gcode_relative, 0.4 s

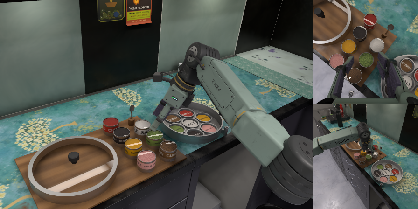R 798 235 952, 36 22 -90, 51 -86 -1, 63. Camera 310 769 1440, 59 -63 -51, -70 -71 7

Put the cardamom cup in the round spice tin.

G91 G1 X1.7 Y2.7 Z-2.6 A0.0 B-0.3 C0.5 S63.5
